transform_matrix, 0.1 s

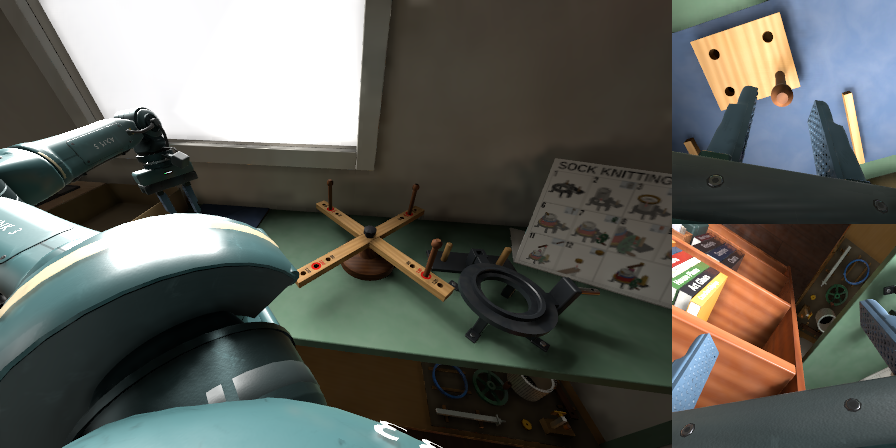R 398 -257 405, 0 0 -100, 0 100 0, 110. L 74 689 163, 5 -17 -98, -96 -26 0, 41. Base. Head 52 36. Camera 83 69 478, 49 64 -59, 79 -61 0
right matrix: -1.000 0.000 0.000 0.398 0.000 1.000 0.000 -0.257 0.000 0.000 -1.000 0.405; gripper: 0.110
left matrix: 0.258 -0.965 0.048 0.074 -0.950 -0.263 -0.170 0.689 0.176 -0.002 -0.984 0.163; gripper: 0.041
base: 0.000 0.000 0.000
head: 0.912 0.630

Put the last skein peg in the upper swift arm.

left matrix: 0.259 -0.965 0.047 0.075 -0.950 -0.263 -0.169 0.689 0.175 -0.001 -0.984 0.160
